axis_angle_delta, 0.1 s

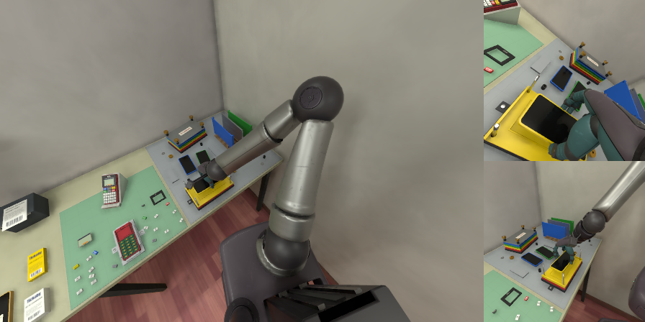R 432 176 939, -1 0 -100, 94 35 -1, 62, tips 15 5 124, 23 83 125, 6 83 125, -10 43 55, -22 41 51. Base. Camera 13 132 1599, 58 -17 -80, -28 -96 0

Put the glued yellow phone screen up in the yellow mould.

position: -0.1 0.1 -2.6; rotation: -0.03 -0.07 1.00 1.9; gripper: 4.8; thumb: 0.1 2.1 -0.2; index: -0.1 -1.1 -0.1; middle: 0.0 -1.1 -0.2; ring: 0.0 -0.1 0.0; little: 0.0 0.0 0.0
base: 0.0 0.0 0.0
